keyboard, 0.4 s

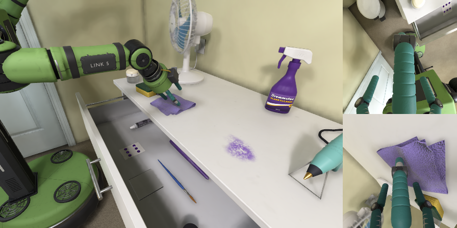R 16 268 568, 46 74 49, -51 67 -54, 64. L -350 -46 890, 0 100 0, 56 0 -83, 102. Camera 515, 1 52 85, 100 -3 0

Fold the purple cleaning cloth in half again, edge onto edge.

R> a6 f11 s4 e1
